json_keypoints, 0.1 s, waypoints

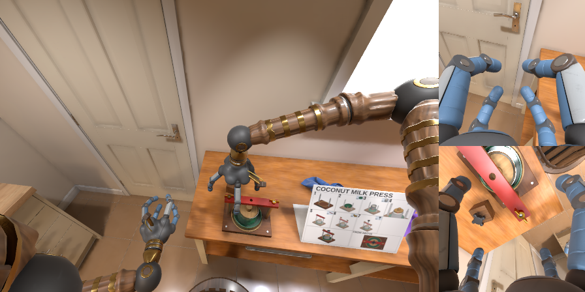R 500 -11 1119, 0 0 -100, -14 99 0, 179, tips 0 -98 184, 101 0 181, -1 101 181, -101 0 180. L 441 300 1031, 95 21 -22, 30 -58 76, 55, tips 0 37 179, 37 0 179, 0 -37 179, -37 0 179. Base. Camera 116 11 1749, 70 8 -71, 11 -99 0
{"right": {"points": [500.4, -11.4, 1239.1, 513.6, -109.5, 1118.7, 486.6, 87.6, 1119.5], "thumb": [0.0, -97.6, 183.9], "index": [101.0, 0.2, 180.6], "middle": [-0.5, 100.9, 180.6], "ring": [-101.0, 0.3, 180.4]}, "left": {"points": [326.8, 274.4, 1057.5, 452.4, 278.0, 1059.7, 429.9, 321.5, 1003.1], "thumb": [0.0, 37.5, 178.6], "index": [37.4, -0.1, 178.5], "middle": [-0.1, -37.0, 178.6], "ring": [-37.3, -0.4, 178.5]}, "base": [0.0, 0.0, 0.000]}

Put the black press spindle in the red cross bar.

{"right": {"points": [500.1, -11.1, 1239.3, 515.1, -117.5, 1119.1, 484.8, 95.7, 1119.4], "thumb": [0.0, -109.8, 178.5], "index": [109.4, 0.2, 178.8], "middle": [0.5, 109.4, 178.9], "ring": [-109.4, 0.3, 178.6]}, "left": {"points": [327.0, 273.9, 1057.5, 452.8, 277.1, 1060.3, 429.8, 321.4, 1002.6], "thumb": [0.0, 38.1, 178.1], "index": [37.3, -0.2, 178.6], "middle": [-0.6, -37.4, 178.3], "ring": [-37.1, -0.6, 178.5]}, "base": [-0.6, -0.3, -0.001]}
